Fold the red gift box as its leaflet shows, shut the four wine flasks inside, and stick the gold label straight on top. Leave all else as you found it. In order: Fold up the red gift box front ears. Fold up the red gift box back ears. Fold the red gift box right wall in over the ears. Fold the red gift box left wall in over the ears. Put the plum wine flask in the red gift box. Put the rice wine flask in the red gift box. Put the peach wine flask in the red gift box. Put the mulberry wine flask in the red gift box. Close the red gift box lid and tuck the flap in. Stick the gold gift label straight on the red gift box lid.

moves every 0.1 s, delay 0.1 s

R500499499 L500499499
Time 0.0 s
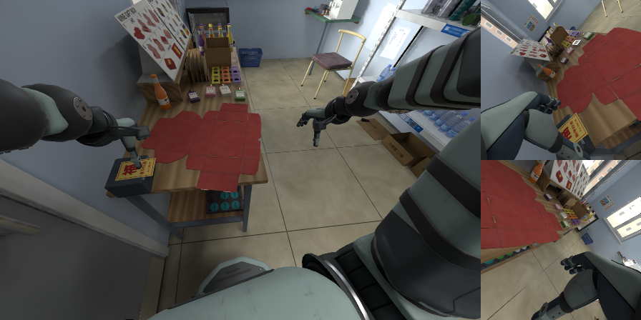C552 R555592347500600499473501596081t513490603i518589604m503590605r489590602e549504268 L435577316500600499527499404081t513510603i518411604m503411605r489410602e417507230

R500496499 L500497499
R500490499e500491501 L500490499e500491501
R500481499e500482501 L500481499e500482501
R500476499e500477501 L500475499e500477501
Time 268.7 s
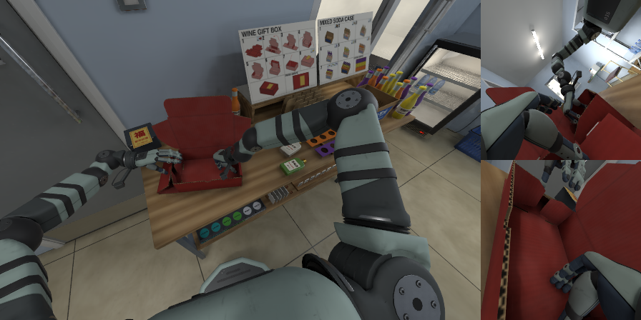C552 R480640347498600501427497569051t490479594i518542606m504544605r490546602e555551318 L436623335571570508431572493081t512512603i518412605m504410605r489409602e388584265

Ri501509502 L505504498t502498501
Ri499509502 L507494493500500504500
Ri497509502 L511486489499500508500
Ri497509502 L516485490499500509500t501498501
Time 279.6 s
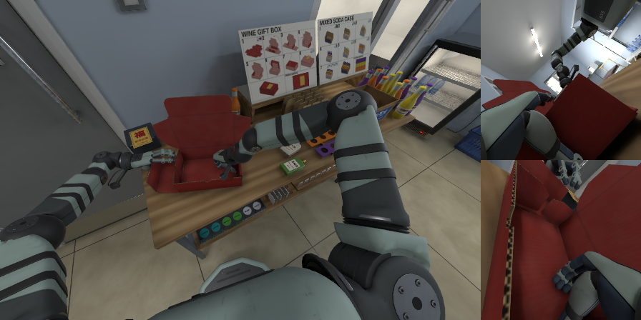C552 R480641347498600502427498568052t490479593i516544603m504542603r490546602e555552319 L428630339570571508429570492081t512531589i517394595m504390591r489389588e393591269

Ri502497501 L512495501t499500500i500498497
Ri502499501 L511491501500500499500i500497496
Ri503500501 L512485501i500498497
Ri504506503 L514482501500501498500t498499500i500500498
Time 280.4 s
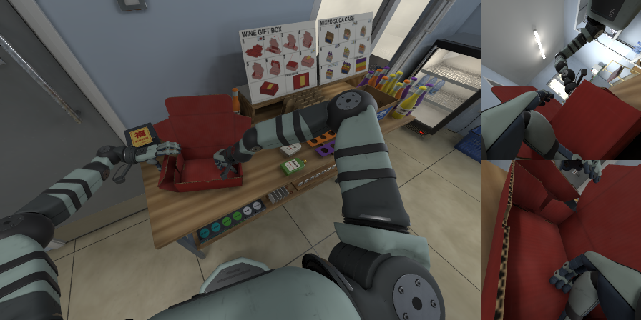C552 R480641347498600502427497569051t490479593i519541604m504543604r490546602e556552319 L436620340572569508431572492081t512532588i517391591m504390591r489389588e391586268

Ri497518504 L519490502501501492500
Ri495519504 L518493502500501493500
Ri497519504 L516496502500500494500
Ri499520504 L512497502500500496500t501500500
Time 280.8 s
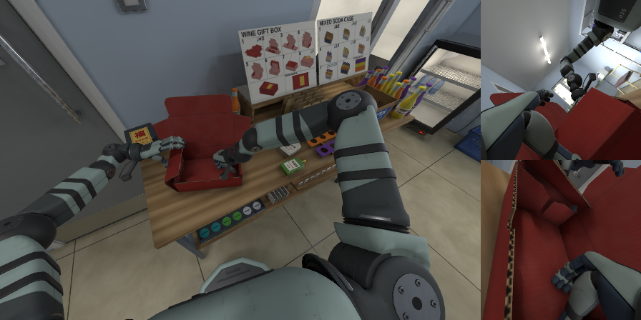C552 R480641347498600501427498568052t490479593i516543604m504543604r490546602e555552319 L442615341577563509438578494081t512531589i517390590m504390591r489389588e391587269

Ri503519504
Ri505518504
Ri506518504
Ri507518504 Lt501500500
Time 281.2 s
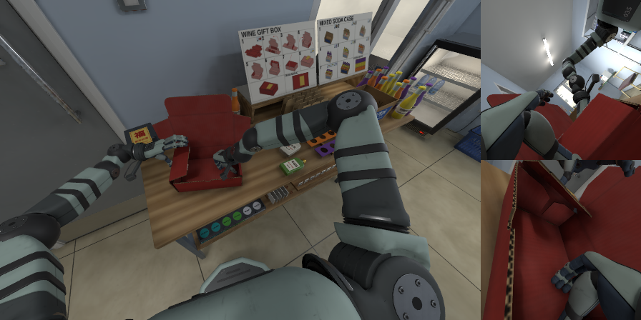C552 R480641347498600501427498568052t490479593i516543605m504543604r490546602e555552319 L445614341579560509440580494081t512531589i517390590m504390591r489389588e391588269

Ri507518504 Lt505496506i501506506m500506507r499506507
Ri505518504 Lt506495507i501508507m500511508r499513509
Ri502519504 Lt506494507i501517509m499515507r499518509
Ri498519504 Lt506494505i502518508m499515506r499519507
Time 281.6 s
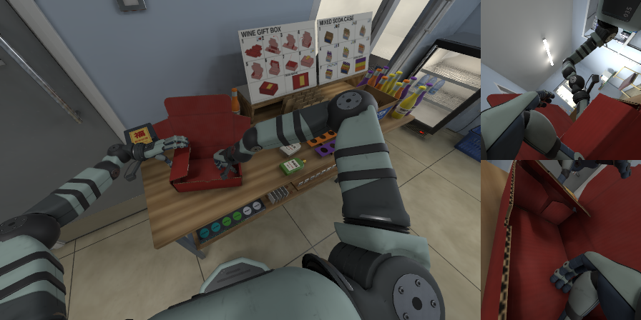C552 R480641347498600502427497569052t490479593i519543605m504543605r490546602e555552319 L445614341579560509440580494081t516529593i518394594m504394596r489394593e391588269

Ri497519504 Lt506495503i503512506m498510506r496517506
Ri496518503 Lt505497501i502508505m498508506r497515504
Ri496515502 Lt505498500i501509504m499510505r499514503
Ri498512502 Lt505499500i500513504m500513504r501514503
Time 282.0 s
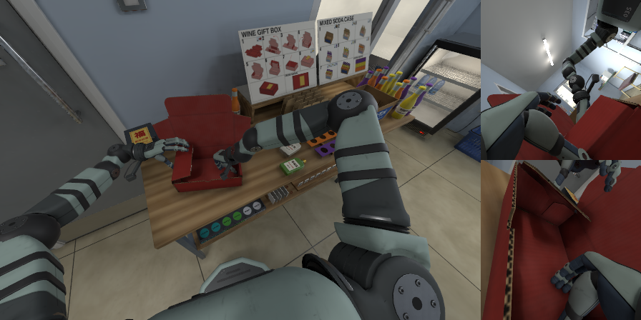C552 R480641347498600501427497568052t490479593i517543605m504543605r490546602e556552319 L445614341579560509440580494081t521524597i521411603m502409604r485417601e391588269

Ri501516504 Lt505502498i499515503m501514503r502513502
Ri505517504 Lt504505497i499515502m501515502r502513501
Ri505516504 Lt504505496i498515501m501515501r502514500
Ri506515504 Lt504504495i499514500m501515500r502514499
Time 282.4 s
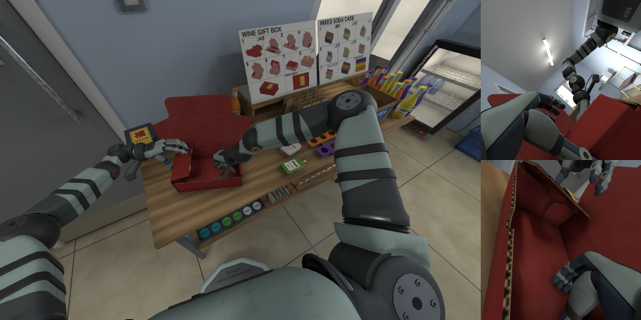C552 R480641347498600501427498568052t490479593i517543604m504542604r490546602e555552319 L445614341580560509440580494081t526527595i520427607m502425608r487433604e391588269

Ri506510503 Lt505503495i499514499m501515499r502514499
Ri504507503 Lt505501498i499513499m501515498r501512498
Ri501504502 Lt506497502i499513498m500514497
Ri498502502 L502501501500500499500t506493505i499510499m500510498
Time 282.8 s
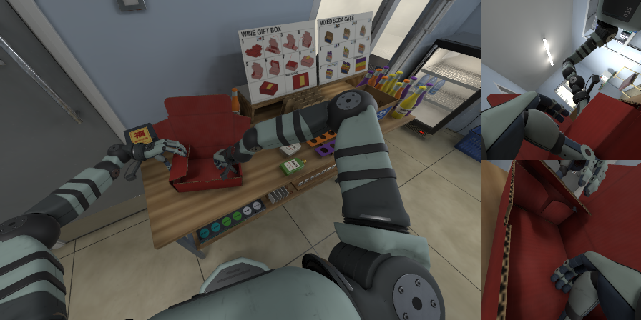C552 R480641347498600502427497569052t490479593i520544604m504542604r490546602e555552319 L445614341579560509440580494074t531531590i519445607m503444608r489450603e391588268

Ri497501501 L506502503t505492505i499506499
Ri497500501 L509504504500501502500t502493504
Ri497503502 L509505504499501507500t500495503
Ri498506503 L509506502499500513500t500498501
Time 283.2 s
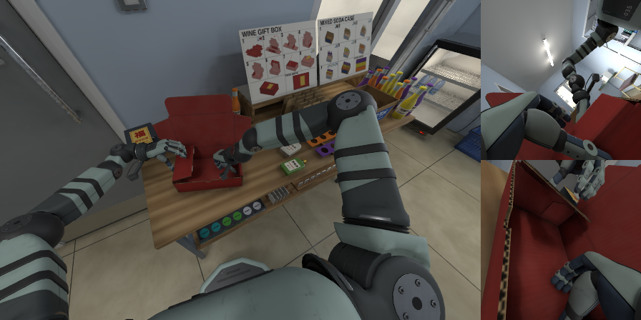C552 R480641347498600502427497569050t490479593i517541603m504541604r490546602e556552319 L447615342579560508440580494058t537525594i518454606m503454606r489454602e393589270

Ri500511504 L510509501498500517500t499500501
Ri504517504 L510511501498500519500t498502499
Ri504514504 L510513502498500520500t496505498
Ri505512503 L509515502498499521500t494505496m500500499
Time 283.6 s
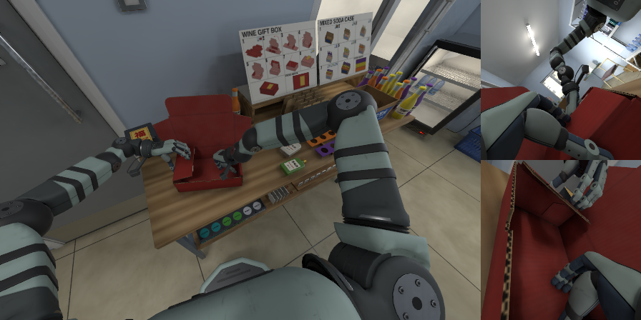C552 R480641347498600501427497569051t490479593i516541604m504543604r490546602e556552319 L449619342564577506424564493058t538525594i517455606m503454606r489454602e394577273

Ri506514503 L506516502498499521500t497504497m500501499
Ri505513503 L504517501497500522500t496502498
Ri504516504 L504516501497500523500t501498502
Ri501518504 L503514500498499524500t501495505m501501500e522471510
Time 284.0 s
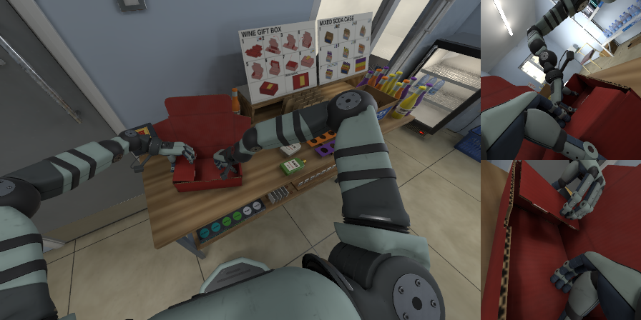C552 R480641347498600502427497569052t490479593i519543604m504543604r490546602e556552319 L450625343538593504408538491064t535531589i517455606m503454605r489454602e399563276

Ri497518504 L502513499500499524500t501494505
Ri497517504 L501512499501499525500t498494505m501500501
Ri496515504 L500511499502499526500t496493504
Ri496513503 L499509499502499522500t498494503m499500501
